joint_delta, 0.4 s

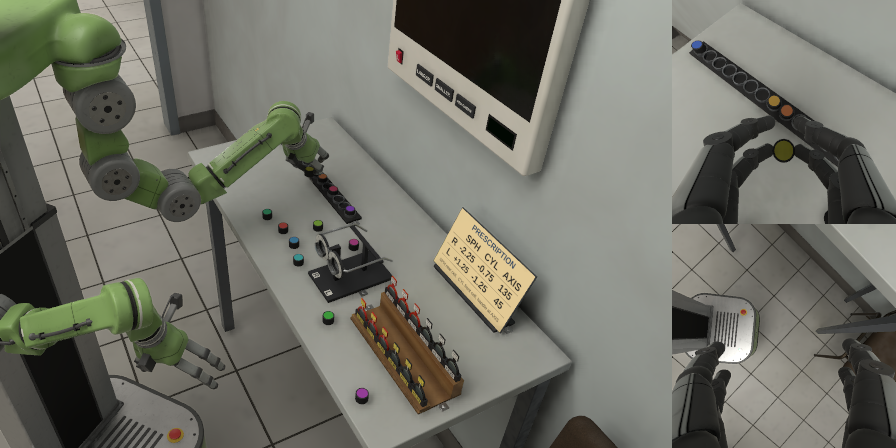R joints -15 -38 70 87 142 142 139, 384 -41 105, 4 31 -95, 99 12 9, 126, tips 18 -74 147, 18 74 147, -18 74 147, -18 -74 147. L joints 57 -5 40 83 16 -106 151, 301 677 108, 1 57 -82, 100 -2 0, 20, tips 18 18 147, 18 -18 146, -18 -19 147, -18 19 147. Torso joints 701. Base. Camera 945 -613 1100, -31 70 -64, 91 42 3

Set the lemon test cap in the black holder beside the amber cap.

R500500499500500500500500 L549630414363365637543500i500500500m500509497r500491497 B500500500
